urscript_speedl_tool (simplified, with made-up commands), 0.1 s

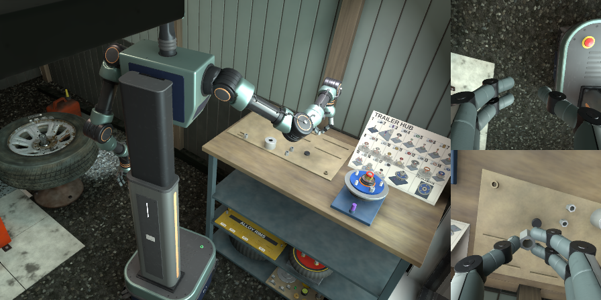R 510 991 1450, 0 100 0, -95 0 31, 11, tips 0 -14 145, 12 14 146, -12 13 147. L -464 1435 1478, -12 99 3, 88 12 -46, 30, tips 0 24 145, 12 -23 147, -12 -23 147. Base. Camera 2028, 4 62 79, 100 -6 0

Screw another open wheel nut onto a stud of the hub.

right: speedl(in_tool([-0.004, 0.016, -0.008, 0.00, 0.00, 0.00]), a=5)
right: rq_move(255)
right: set_thumb([0.000, 0.000, 0.000])
right: set_index([0.000, 0.000, 0.000])
right: set_middle([0.000, 0.000, 0.000])
left: speedl(in_tool([0.000, -0.008, 0.007, -0.03, -0.01, 0.00]), a=5)
left: rq_move(195)
left: set_thumb([0.000, 0.000, 0.000])
left: set_index([0.000, 0.000, 0.000])
left: set_middle([0.000, 0.000, 0.000])
set_base([-0.046, -0.140, -0.30])
